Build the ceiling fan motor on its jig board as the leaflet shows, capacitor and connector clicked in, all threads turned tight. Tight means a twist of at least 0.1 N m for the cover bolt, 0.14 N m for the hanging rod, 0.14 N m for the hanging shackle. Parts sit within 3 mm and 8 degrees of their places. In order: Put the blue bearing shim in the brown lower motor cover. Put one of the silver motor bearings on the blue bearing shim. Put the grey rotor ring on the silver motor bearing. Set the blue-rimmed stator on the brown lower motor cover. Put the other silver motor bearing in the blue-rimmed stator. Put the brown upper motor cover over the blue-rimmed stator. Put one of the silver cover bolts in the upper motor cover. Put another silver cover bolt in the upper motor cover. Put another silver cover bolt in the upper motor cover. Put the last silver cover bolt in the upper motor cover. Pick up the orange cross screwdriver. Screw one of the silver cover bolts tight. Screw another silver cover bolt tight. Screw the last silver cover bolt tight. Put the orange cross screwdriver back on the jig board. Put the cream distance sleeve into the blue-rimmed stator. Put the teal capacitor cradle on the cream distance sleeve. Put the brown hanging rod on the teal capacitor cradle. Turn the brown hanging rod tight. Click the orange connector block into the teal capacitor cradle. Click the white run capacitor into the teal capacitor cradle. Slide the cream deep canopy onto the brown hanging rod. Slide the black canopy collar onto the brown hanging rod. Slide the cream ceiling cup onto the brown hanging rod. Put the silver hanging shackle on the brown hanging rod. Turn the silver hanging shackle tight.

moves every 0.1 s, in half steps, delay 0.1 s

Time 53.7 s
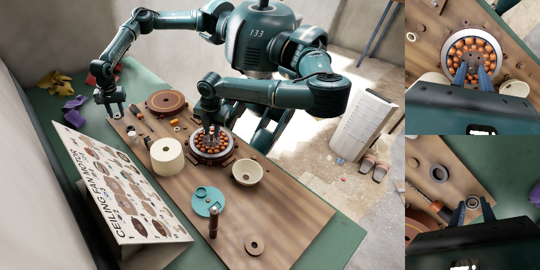C545 R408653434499600499402499482034e436580501 L508641395505600507589499454027e569572353

R594454465500506498500 L566416480498566504500
R600462463 L582416477496574504500
R602470463502504500500e510470474 L588418475496576504500e602482501
R604474461502504500500e514468466 L592420473498578504500
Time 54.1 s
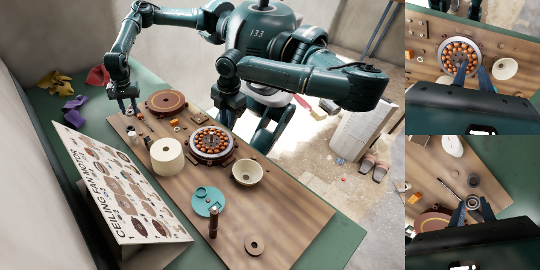C545 R427644427499600499401499485034e437573501 L522623391503600502558500418027e584567352

R606478461500506498500 L590428475498576504500
R606480461 L582440477498574504500
R604480461500504498500 L558462484500562502500
R604480461500504500500 L534482490500544502500
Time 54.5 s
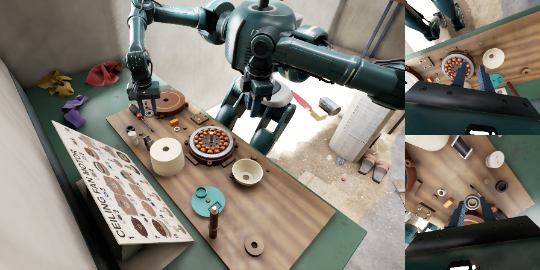C545 R449639419500600500401500488034e440568493 L539609386500600500508500400027e605567354

R604484461500504500500 L516496496500524500500
R604484461500504500500
R604484461500504498500
R604486461500504498500
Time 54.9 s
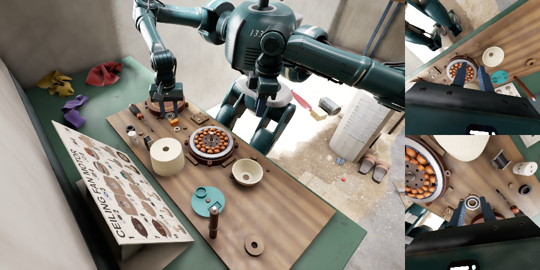C545 R471636410499600500400499492034e445565481 L543608385500600500493500400027e611569355

R606488461500504500500e548484436
R606490461500506500500e556482434
R604492461500506500500
R600496463500506498500
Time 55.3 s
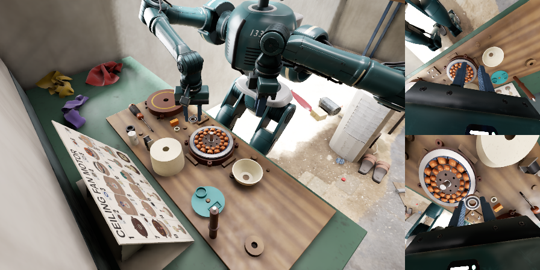C545 R493633402500600500400500495034e455562468 L543608385500600500493500400027e610569355

R576508471
R546520482500504500500
R520518492500502500500
hold
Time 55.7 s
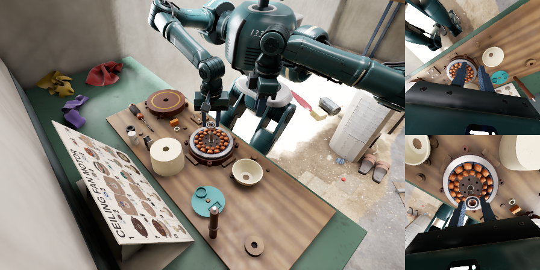C545 R507635397500600500400500499034e465562457 L543608385500600500493500400027e610569355

hold
hold
hold
R498504488
R498510478500500502500
